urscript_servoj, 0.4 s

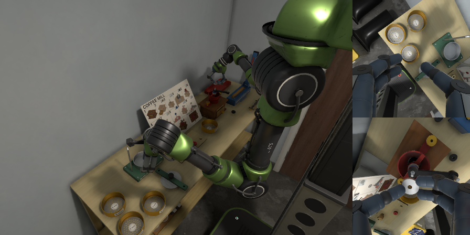R joints 31 26 78 42 -86 113, 615 -438 1040, 7 6 -100, -76 -64 -9, 15, tips 0 -17 129, 12 15 130, -12 15 130. L joints 42 -5 138 45 -104 115, 401 395 1157, 26 15 -95, 75 -65 10, 30, tips 0 24 146, 12 -23 147, -12 -23 147. Torso joints 792. Base. Camera -14 707 1765, 51 -59 -62, -76 -65 -1
servoj([0.5368, 0.4475, 1.3642, 0.7378, -1.5084, 1.9766]) # right
rq_move(224) # right
set_thumb([0.000, -0.017, 0.129]) # right
set_index([0.012, 0.015, 0.130]) # right
set_middle([-0.012, 0.015, 0.130]) # right
servoj([0.7386, -0.0890, 2.4133, 0.7843, -1.8087, 1.9996]) # left
rq_move(194) # left
set_thumb([0.000, 0.024, 0.146]) # left
set_index([0.012, -0.023, 0.147]) # left
set_middle([-0.012, -0.023, 0.147]) # left
set_torso([0.792])
set_base([0.000, 0.000, 0.0000])

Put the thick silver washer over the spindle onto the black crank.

servoj([0.5370, 0.4418, 1.3437, 0.7395, -1.4818, 1.9528]) # right
rq_move(254) # right
set_thumb([0.000, -0.014, 0.128]) # right
set_index([0.012, 0.013, 0.130]) # right
set_middle([-0.012, 0.013, 0.129]) # right
servoj([0.7377, -0.0885, 2.4125, 0.7836, -1.8085, 2.0001]) # left
set_thumb([0.000, 0.025, 0.146]) # left
set_index([0.012, -0.023, 0.146]) # left
set_base([0.000, 0.000, 0.0003])
